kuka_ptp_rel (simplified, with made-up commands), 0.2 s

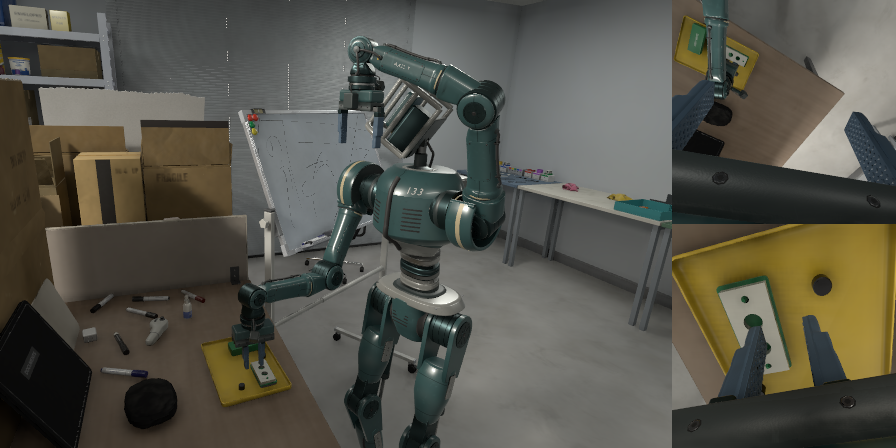R joints 26 -5 -4 72 -2 -99 111, 498 -167 70, 0 1 -100, 97 -26 0, 32. L joints 157 9 -103 74 154 -108 68, 288 2 708, 0 0 -100, 0 100 0, 110. Torso joints 499. Base. Camera 1054 777 809, -64 -71 -28, -75 66 4

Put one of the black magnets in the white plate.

R: PTP_REL {A1 5.52, A2 -0.90, A3 0.25, A4 -8.91, A5 -0.26, A6 3.36, A7 0.63}
L: PTP_REL {A1 0.05, A2 0.06, A3 0.02, A4 0.10, A5 0.02, A6 0.02, A7 0.04}
